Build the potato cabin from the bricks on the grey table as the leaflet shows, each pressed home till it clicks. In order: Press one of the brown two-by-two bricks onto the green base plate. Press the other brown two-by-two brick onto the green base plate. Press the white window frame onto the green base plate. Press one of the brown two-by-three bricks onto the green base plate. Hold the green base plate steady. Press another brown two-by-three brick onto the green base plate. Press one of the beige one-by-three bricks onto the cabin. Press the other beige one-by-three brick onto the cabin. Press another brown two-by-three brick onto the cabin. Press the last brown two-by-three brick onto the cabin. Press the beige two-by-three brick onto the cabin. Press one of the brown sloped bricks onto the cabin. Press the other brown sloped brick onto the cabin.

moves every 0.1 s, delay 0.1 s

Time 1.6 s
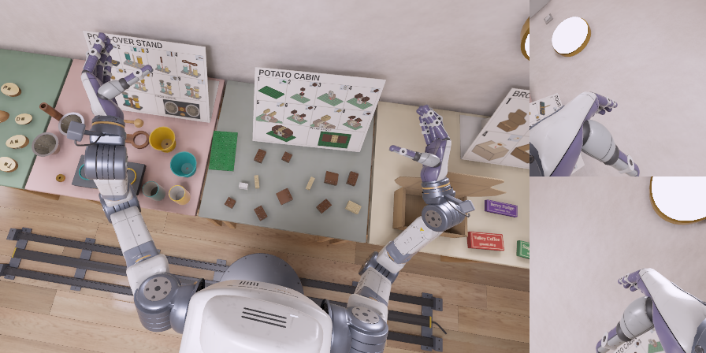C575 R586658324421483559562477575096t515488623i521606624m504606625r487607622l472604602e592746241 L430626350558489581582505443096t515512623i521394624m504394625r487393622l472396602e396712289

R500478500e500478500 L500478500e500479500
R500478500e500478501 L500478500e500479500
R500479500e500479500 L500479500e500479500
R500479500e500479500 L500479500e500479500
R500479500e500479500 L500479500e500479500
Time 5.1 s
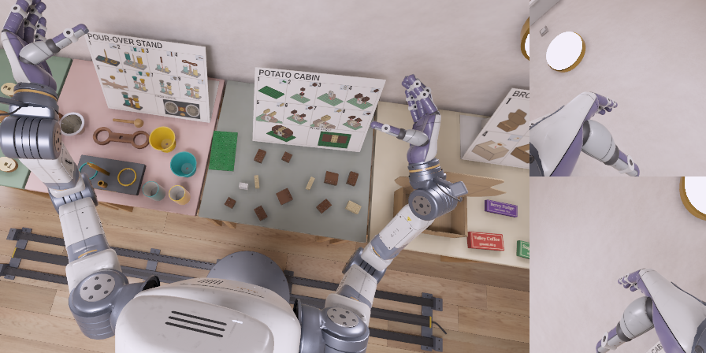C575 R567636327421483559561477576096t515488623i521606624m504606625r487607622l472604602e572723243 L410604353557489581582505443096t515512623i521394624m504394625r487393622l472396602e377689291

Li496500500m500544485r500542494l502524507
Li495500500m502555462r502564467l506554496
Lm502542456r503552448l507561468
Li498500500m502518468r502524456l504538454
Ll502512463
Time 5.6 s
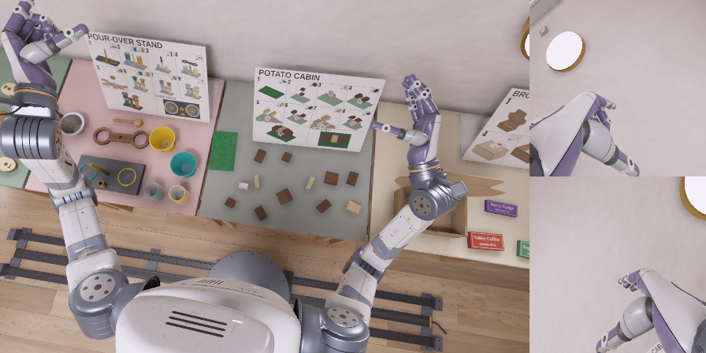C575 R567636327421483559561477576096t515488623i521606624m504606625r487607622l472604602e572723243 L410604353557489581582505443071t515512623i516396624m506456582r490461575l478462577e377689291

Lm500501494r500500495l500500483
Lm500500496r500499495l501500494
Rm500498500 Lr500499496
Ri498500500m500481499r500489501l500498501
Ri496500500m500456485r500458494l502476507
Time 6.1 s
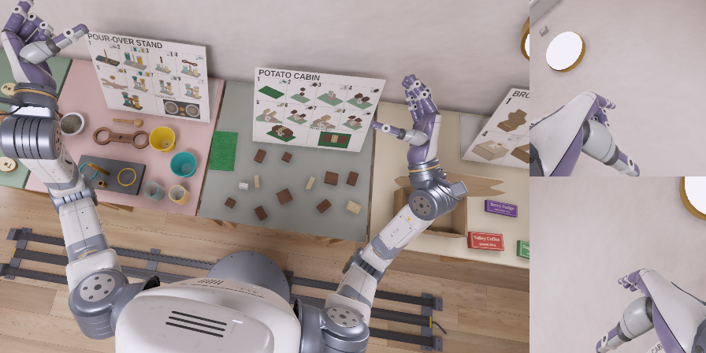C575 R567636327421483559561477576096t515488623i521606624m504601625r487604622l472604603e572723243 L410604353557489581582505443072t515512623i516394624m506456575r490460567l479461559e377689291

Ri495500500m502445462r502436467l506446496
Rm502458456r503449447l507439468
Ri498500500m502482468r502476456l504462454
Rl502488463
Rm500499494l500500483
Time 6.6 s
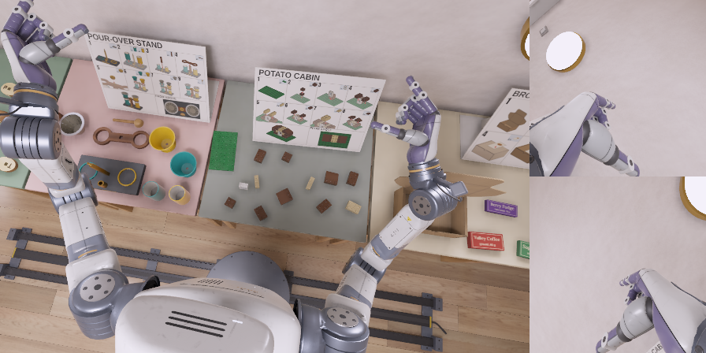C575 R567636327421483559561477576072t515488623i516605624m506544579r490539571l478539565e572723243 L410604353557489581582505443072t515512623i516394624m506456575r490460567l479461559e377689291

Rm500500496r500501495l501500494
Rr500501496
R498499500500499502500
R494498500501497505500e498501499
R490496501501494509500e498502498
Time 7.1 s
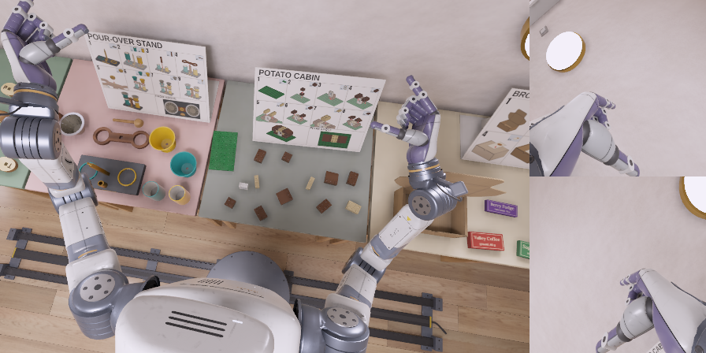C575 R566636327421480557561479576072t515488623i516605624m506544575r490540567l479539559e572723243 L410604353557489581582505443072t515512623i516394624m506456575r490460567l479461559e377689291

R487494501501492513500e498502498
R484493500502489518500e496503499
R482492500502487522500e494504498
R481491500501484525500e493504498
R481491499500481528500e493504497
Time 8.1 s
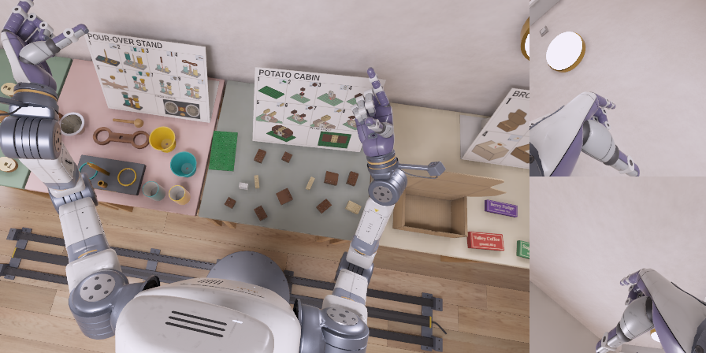C575 R551626325457411516502516599072t515488623i516605624m506544575r490540567l479539559e565728240 L410604353557489581582505443072t515512623i516394624m506456575r490460567l479461559e377689291

R491509506493467549500e488507494
R491515509492466551500e488507493
R491524513490465553500e487506493
R490532515489465554500e486507492
R487540517488465557500e485507492
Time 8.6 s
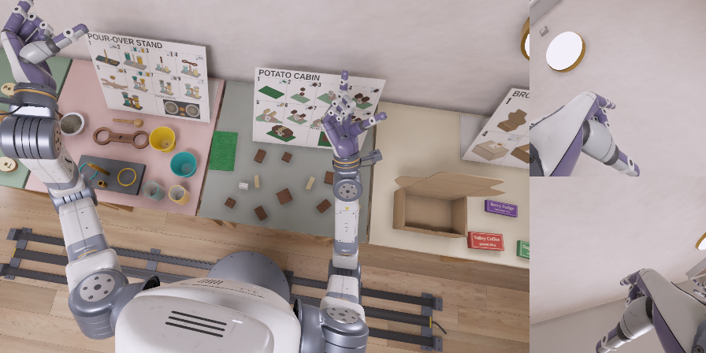C575 R549636331534410528435500576072t515488623i516605624m506544575r490540567l479539559e558731237 L410604353557489581582505443072t515512623i516394624m506456575r490460567l479461559e377689291

R482547518487466558500e486506492
R476554518487468559500e486505491
R469561515486470560500e486506491
R463564511484474559500e486505491
R456568506482477559500e486505491
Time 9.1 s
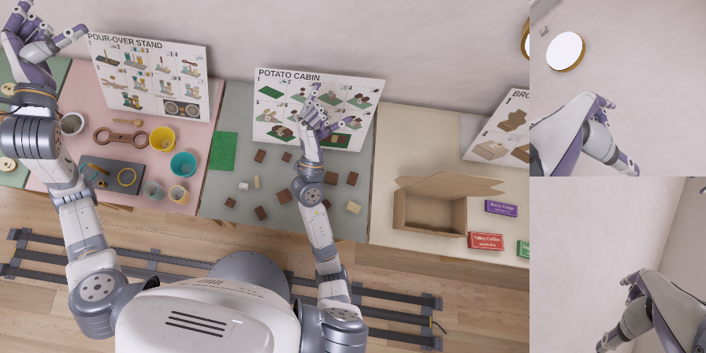C575 R537667341566483574435438544072t515488623i516606624m506544575r490540567l479539559e550735232 L410604353557489581582505443072t515512623i516394624m506456575r490460567l479461559e377689291

R451568499482481557500e486504491
R448568492481485555500e487504490
R445565485479489553500e487504491
R445561478478492549500e487503492
R446556472477496545500e488503492
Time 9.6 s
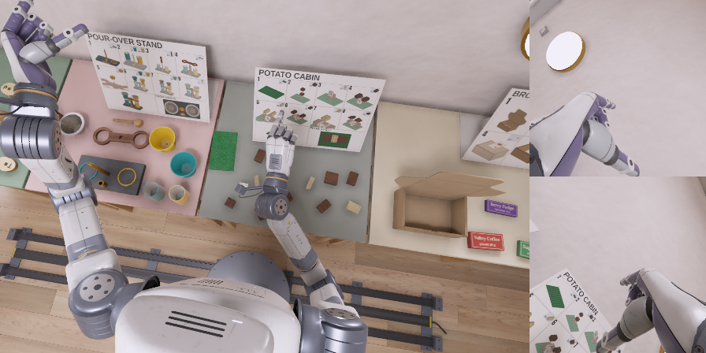C575 R508704336523559578496421561072t515488623i516606624m506544575r490540567l479539559e543737227 L410604353557489581582505443072t515512623i516394624m506456575r490460567l479461559e377689291

R449550468477499540500e489502492
R452545465477501536500e489501493
R456540464478503531500e490502493
R461535463479504527500e490502494
R466529464480505522500e492501495
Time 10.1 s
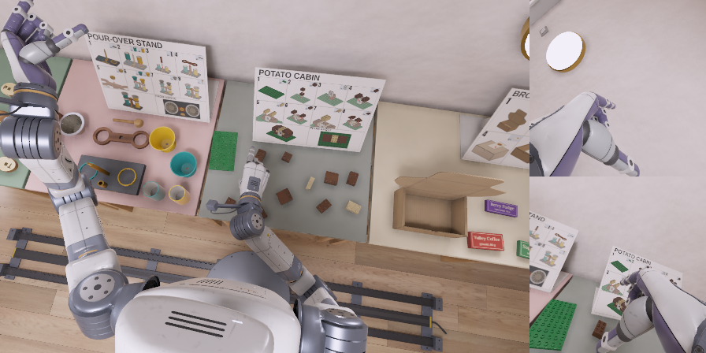C575 R483727317479585549537460584072t515488623i516606624m506544575r490540567l479539559e538738223 L410604353557489581582505443072t515512623i516394624m506456575r490460567l479461559e377689291

R471524465482505518500e492500495
R476519469484505514500e493500496
R481516473487504511500e495501497
R485511478489503509500e496501498
R490508483492503506500e497500498
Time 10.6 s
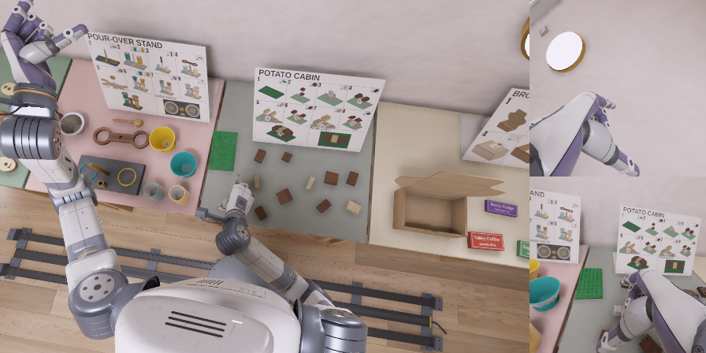C575 R470737300460587529550494587072t515488623i516606624m506544575r490540567l479539559e535738220 L410604353557489581582505443072t515512623i516394624m506456575r490460567l479461559e377689291

R494505490495502504500e497500499
R497503495e499500500
R499501499499500500500
hold
hold
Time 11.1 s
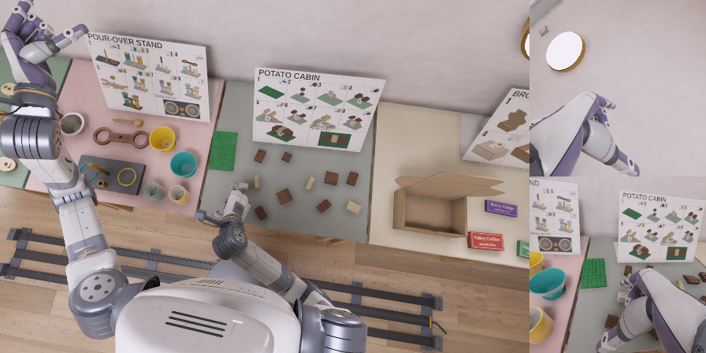C575 R468739297458587525552500586072t515488623i516606624m506544575r490540567l479539559e534738220 L410604353557489581582505443072t515512623i516394624m506456575r490460567l479461559e377689291

R500500500
R500501500t500505501i500495501 L501501500500500501500t500495501i500505501
R500506500t500512501i500489501 L504505504500501504500t500488501i500511501
R500512500t500513501i500487501 L509512508500501509500t500487501i500513501
R500521500t500513500i500486500 L516522513500502516500t500487500i500514500
R500528500t500512500i500487500 L520531517500504520500t500489500i500506500
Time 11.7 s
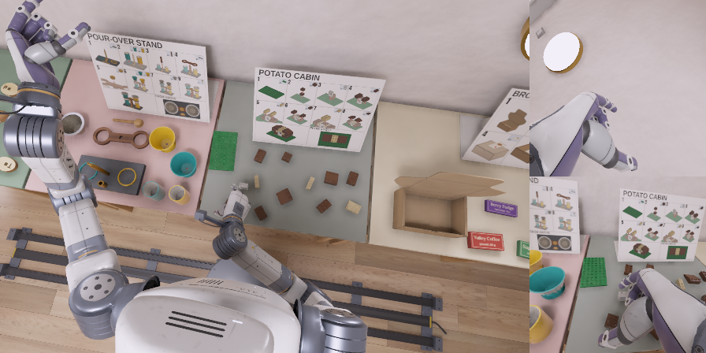C575 R468742297458587525552500586053t515500624i516593625m506544575r490540567l479539559e536738218 L413608355558494581581512442053t515500624i516407625m506456575r490460567l479461559e375691288

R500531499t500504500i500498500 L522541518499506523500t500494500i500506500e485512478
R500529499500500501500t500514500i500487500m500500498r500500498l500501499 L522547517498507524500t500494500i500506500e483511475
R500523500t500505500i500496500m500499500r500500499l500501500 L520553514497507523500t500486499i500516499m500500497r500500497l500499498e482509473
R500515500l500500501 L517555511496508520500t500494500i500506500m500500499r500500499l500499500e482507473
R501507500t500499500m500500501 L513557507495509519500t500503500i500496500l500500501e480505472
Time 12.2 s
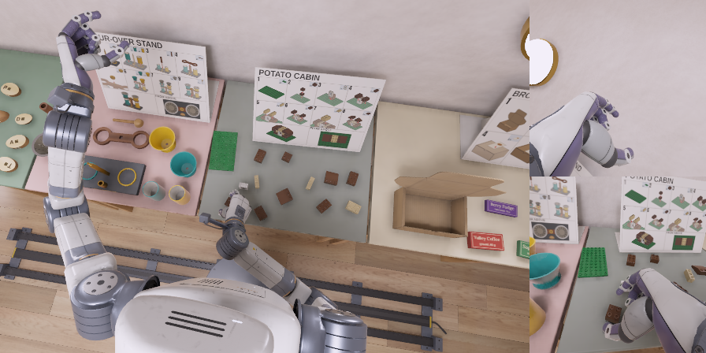C575 R468756297458587525551500586032t515514624i516579625m506543574r490540566l479540559e540738215 L424631363564522574563540434030t515485624i516423625m506456573r490460565l479461558e367697276

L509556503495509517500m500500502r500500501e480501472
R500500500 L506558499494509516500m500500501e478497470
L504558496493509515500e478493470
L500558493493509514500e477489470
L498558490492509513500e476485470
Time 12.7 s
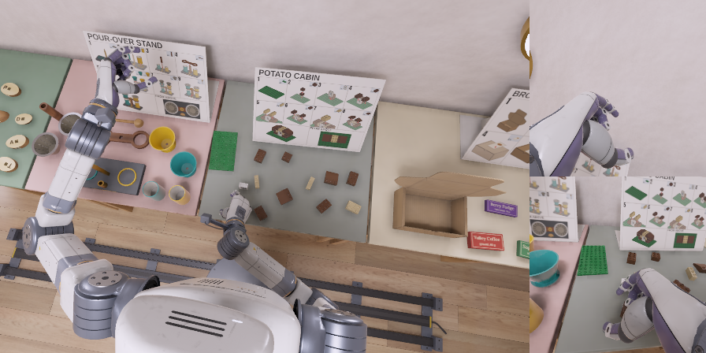C575 R468757297457587525551500586034t515513625i516580625m506544575r490540566l479539560e540738214 L427662363564547560539547421040t515491624i516416625m506456574r490460566l479461560e357695261

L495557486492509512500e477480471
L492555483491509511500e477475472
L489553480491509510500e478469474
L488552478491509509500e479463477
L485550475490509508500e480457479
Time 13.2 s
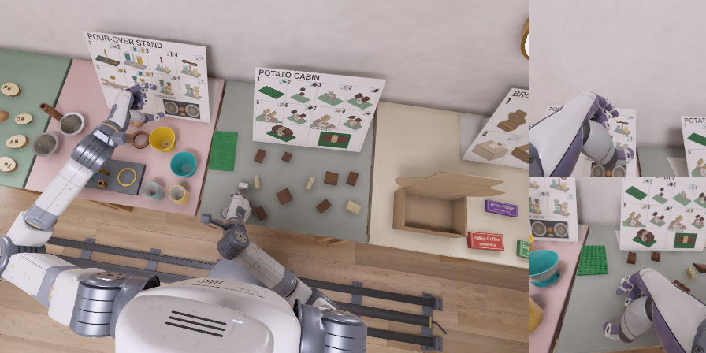C575 R468757297457587525551500586034t515513625i516580625m506544575r490540566l479539560e540738214 L424691354561567542517540410040t515491624i516416625m506456574r490460566l479461560e345682247

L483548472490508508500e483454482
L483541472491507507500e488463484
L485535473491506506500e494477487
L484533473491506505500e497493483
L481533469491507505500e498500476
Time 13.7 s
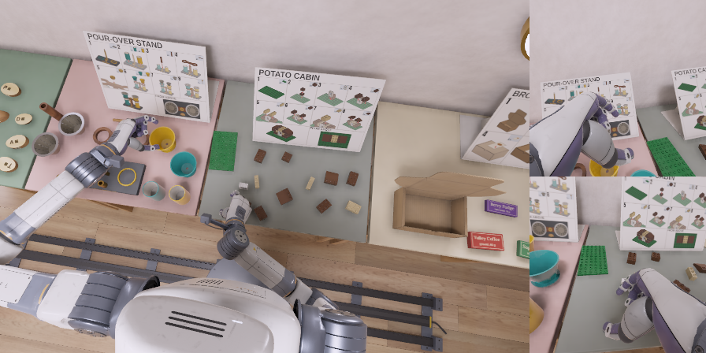C575 R468757297457587525551500586034t515513625i516580625m506544575r490540566l479539560e540738214 L416713339557579522501526404040t515491624i516416625m506456574r490460566l479461560e340668238

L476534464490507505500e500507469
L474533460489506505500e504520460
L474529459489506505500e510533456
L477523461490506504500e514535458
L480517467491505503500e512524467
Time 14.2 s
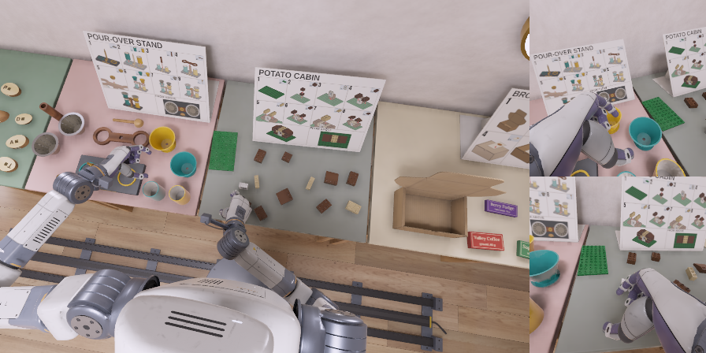C575 R468757297458587525551500586034t515513625i516580625m506544575r490540566l479539560e540738214 L403729320551586502489509401040t515491624i516415625m506456574r490460566l479461560e343679218

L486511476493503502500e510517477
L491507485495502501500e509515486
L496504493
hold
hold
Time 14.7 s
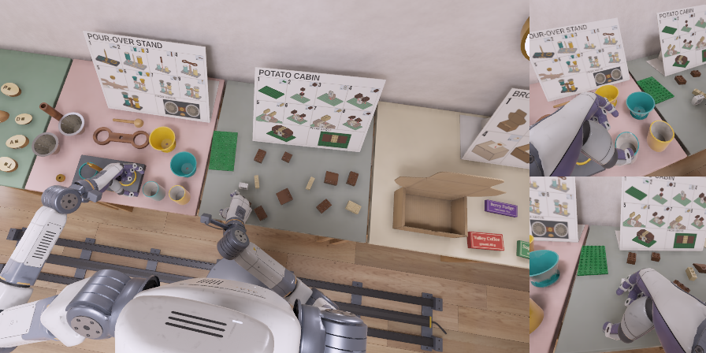C575 R468757297458587525551500586034t515513625i516580625m506544575r490540566l479539560e540738214 L398734310550587492485500401040t515491624i516415625m506456574r490460566l479461560e347685211

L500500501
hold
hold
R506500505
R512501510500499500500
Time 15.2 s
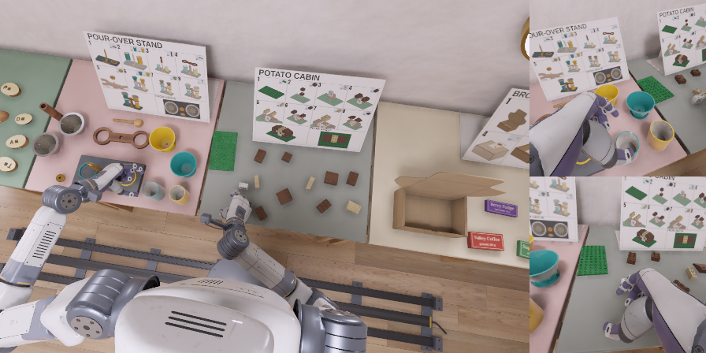C575 R469757298458587525551500586034t515513625i516580625m506544575r490540566l479539560e540738215 L398734310549587492485500401040t515491624i516415625m506456574r490460566l479461560e347685211

R521501518e518499511
R529501524e523497514
R537501531500499501500e528495516
R541501534e531493516
R543502536500499501500e532491517
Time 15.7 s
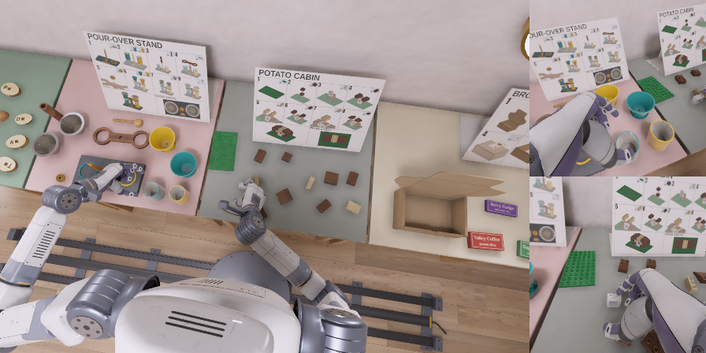C575 R484757311456587524550501587034t515513625i516580625m506544575r490540566l479539560e552736222 L398734310549587492485500401040t515491624i516415625m506456574r490460566l479461560e347685211

R543502536501499500500e531490517
R544502536501499500500
R544501536501498501500
R543501536
R542501535
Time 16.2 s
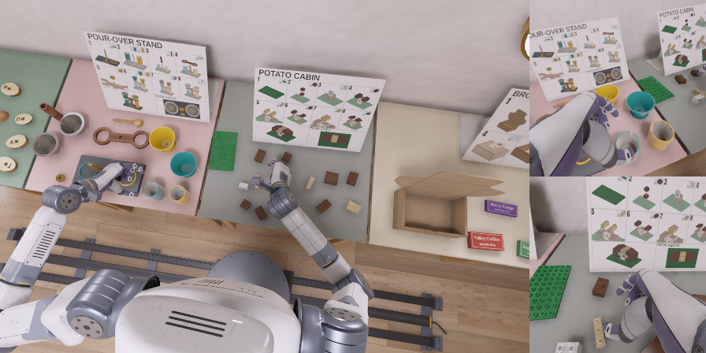C575 R506758329455586524548500588034t515513625i516580625m506544575r490540566l479539560e567730230 L398734310549587492485500401040t515491624i516415625m506456574r490460566l479461560e347685211

R538501531500499500500
R532501526e518487514
R523501519e513490510
R514500512501500501500e508494506
R507500505
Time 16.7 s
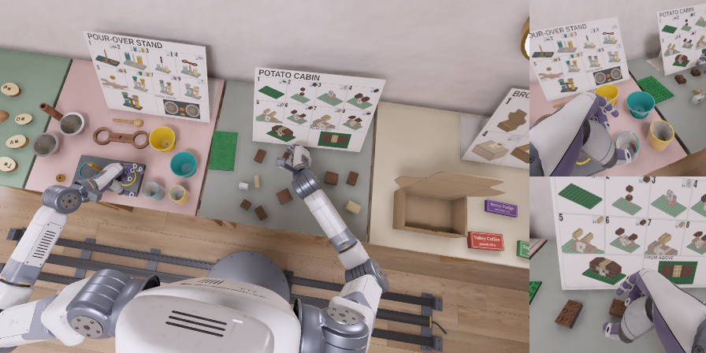C575 R521759342454586524547501589034t515513625i516580625m506544575r490540566l479539560e575724237 L398734310549587492485500401040t515491624i516415625m506456574r490460566l479461560e347685211

hold
R500500500
hold
hold
R501505502500499500500
R503511505t500505500i500495500
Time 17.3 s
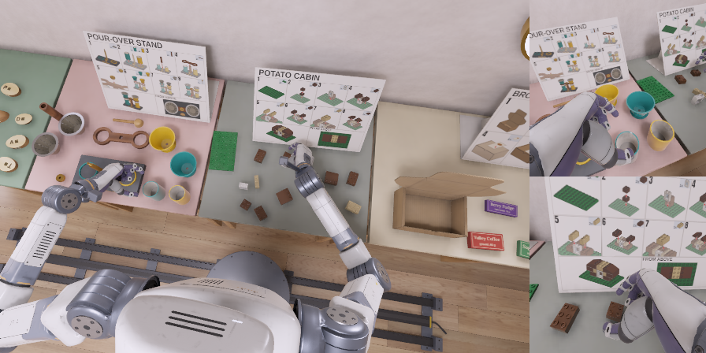C575 R521759342454585524546500589034t515513625i516580625m506544575r490540566l479539560e575724237 L398734310549587492485500401040t515491624i516415625m506456574r490460566l479461560e347685211

R504517506500499500500m500500499l500500499
R503519504m501500500
R502517502t500504500i500496500
R500513500t500504500i500496500l501500500
R500508500t500504500i500496500m499500500
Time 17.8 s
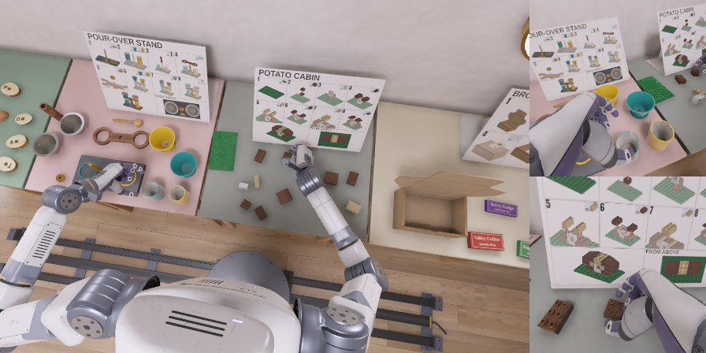C575 R523767344453585523545500589024t515520625i516574625m507544574r490540566l478539559e573725237 L398734310549587492485500401040t515491624i516415625m506456574r490460566l479461560e347685211

Rt500504500i500496500m499500500
Rt500504500i500496500
Rt499505500i499496500
Rt499505500i499496500
R500498500t500500499i500498500
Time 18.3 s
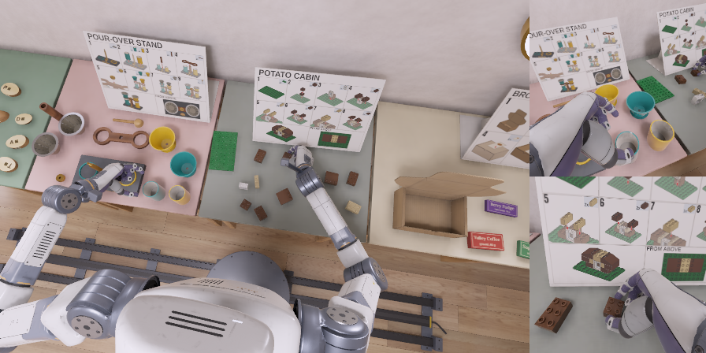C575 R523768344453585524545500589016t515525625i515569626m506544574r490540566l479539559e573725237 L398734310549587492485500401040t515491624i516415625m506456574r490460566l479461560e347685211

R500493500t501505499i501494499m500500499
R498486500500499500500t502511497i502489497m500500497r500500497l500500498
R489482502500497500500t502516496i502485496
R477482504500495500500t501516496m500500497r500500497l501500497
R462488506500493500500i501485496m500500497r500500497
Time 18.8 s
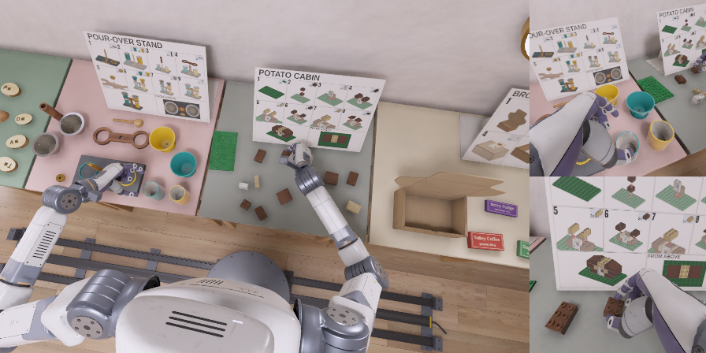C575 R518762345452585522542500591014t515526624i516567625m506544571r490540563l479539557e573725239 L398734310549587492485500401040t515491624i516415625m506456574r490460566l479461560e347685211

R451493507500491500500m500500497l501501498e480500524 L499500500
R445497508499489500500m500500497r500500497l500500498
R445497509500489499500m500500497l500500498
R445498508500489500500m500500497r500501497l500500498
R445498508500489500500
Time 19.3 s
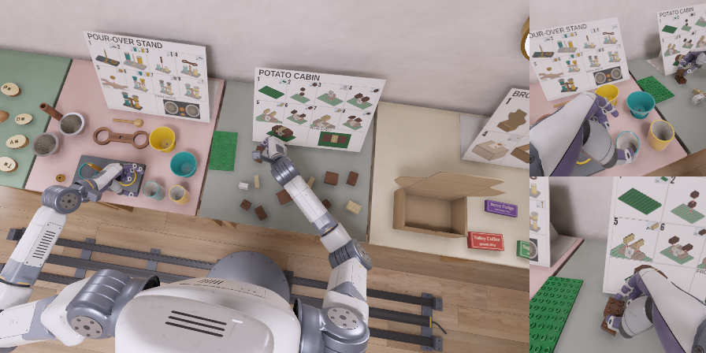C575 R491760348450586513525500597014t515526624i515567625m506544566r490540559l479539554e560725252 L398734310549587492485500401040t515491624i516415625m506456574r490460566l479461560e347685211

R445497508500489500500m500500497r500501498l500501498
R447498508500490500500e470493524
R455502507500492500500e474493520
R465506505500494500500m500501499r500501499l500501499e478494514
R481510503500496500500
